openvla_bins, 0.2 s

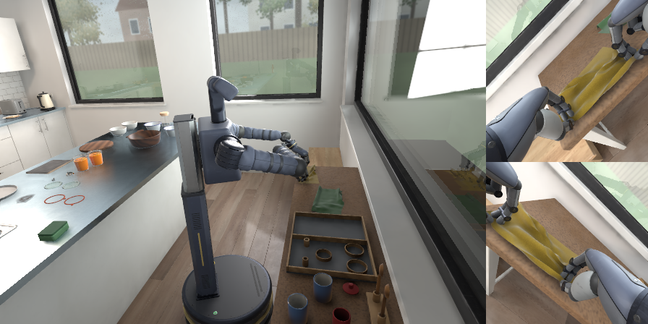R 334 102 1710, 14 92 37, 98 -10 -15, 1, tips 16 41 123, 23 57 125, 6 58 124, -10 41 60, -21 40 54. L 381 28 1884, 13 93 34, -89 -4 45, 1, tips 16 -40 123, 23 -56 125, 6 -56 124, -10 -41 60, -21 -40 54. Base. Camera 768, -7 -93 -37

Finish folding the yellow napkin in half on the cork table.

128 128 128 127 128 128 14 128 129 127 128 127 128 128 128 128 128 128 129 128 128 129 128 128 128 128 128 128 15 128 129 128 128 127 128 128 127 129 128 128 130 127 128 129 128 128 128
